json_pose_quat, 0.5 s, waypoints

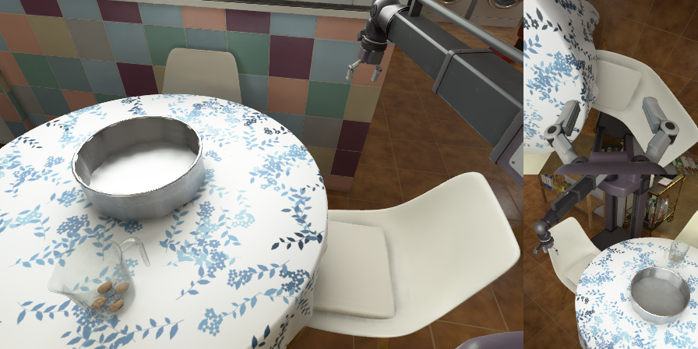R 872 266 982, -1 9 -100, 32 -94 -9, 70. Camera -50 425 1435, 71 11 -69, 16 -99 2
{"arm": {"position": [0.872, 0.266, 0.982], "rotation": [0.047, -0.986, -0.160, -0.001], "gripper": 0.070}}

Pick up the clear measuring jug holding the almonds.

{"arm": {"position": [0.763, 0.428, 0.988], "rotation": [0.133, -0.896, -0.425, -0.009]}}
